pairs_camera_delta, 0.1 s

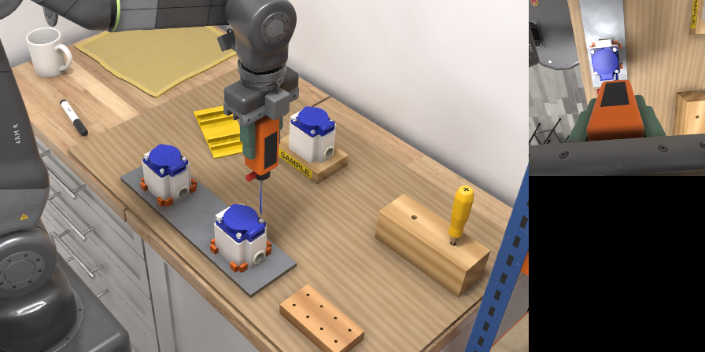R -4 -51 1129, -1 74 67, 75 -44 50, 42. Base. Camera 991, 1 -74 -67

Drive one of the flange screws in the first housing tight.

position x=+0 y=+9 z=+8 rotation rx=+0.0 ry=+0.0 rz=+0.0 grip=-10 | base forward=+0 left=+0 turn_left=+0.0
